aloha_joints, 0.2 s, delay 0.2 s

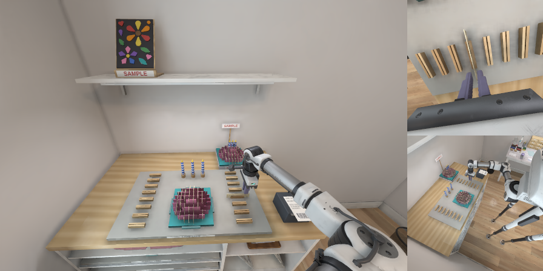R joints 74 89 -92 96 -91 89 -68, 720 -234 75, 0 0 -100, 100 0 0, 12. Torso joints 677. Base. Camera 261 -3 655, 87 -3 -49, -4 -100 0
[1.289, 1.550, -1.599, 1.670, -1.589, 1.546, -1.191, 0.11, 0.677, 0.000, 0.000, 0.000]

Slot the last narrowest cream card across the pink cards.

[1.297, 1.526, -1.628, 1.646, -1.615, 1.519, -1.221, 0.11, 0.677, 0.000, 0.000, 0.000]
